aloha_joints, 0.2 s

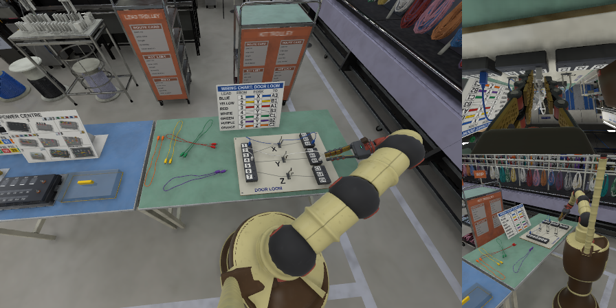R joints 66 65 10 55 33 99 30, 411 -489 85, 23 81 -54, -96 27 0, 19. Torso joints 280. Base. Head -13 57. Camera 44 166 899, 53 -11 -84, -22 -98 0
[1.154, 1.126, 0.168, 0.963, 0.579, 1.728, 0.520, 0.14, 0.280, 0.000, 0.000, 0.000, -0.219, 0.999]

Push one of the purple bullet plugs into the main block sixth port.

[1.146, 1.036, 0.165, 1.012, 0.565, 1.735, 0.540, 0.19, 0.280, 0.000, 0.000, 0.000, -0.219, 0.999]
